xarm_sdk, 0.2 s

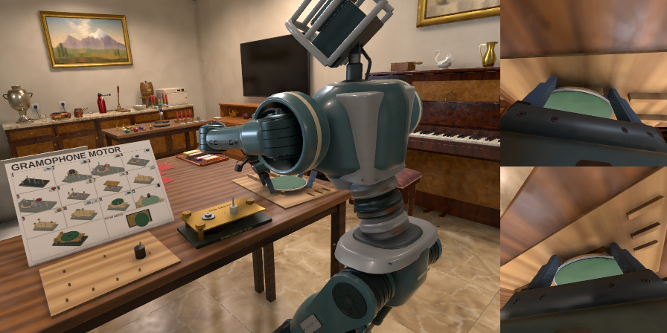R 415 -243 825, 14 31 -94, -90 43 1, 95. L 482 -99 825, -14 -30 -94, 91 -41 0, 97. Base. Camera -441 705 1272, 76 -59 -28, -63 -78 -6
right.set_servo_cartesian([414.9, -242.6, 824.5, 179.5, 19.5, -115.4])
right.set_gripper_position(738)
left.set_servo_cartesian([482.4, -98.6, 824.9, 179.9, 19.2, 65.5])
left.set_gripper_position(747)
base.move(0.0, 0.0, 0.0)

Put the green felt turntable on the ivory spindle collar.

right.set_servo_cartesian([416.2, -240.9, 830.5, 179.6, 19.9, -115.5])
right.set_gripper_position(736)
left.set_servo_cartesian([480.2, -100.7, 829.8, 180.0, 19.6, 65.3])
left.set_gripper_position(745)
base.move(0.0, -0.1, 0.0)
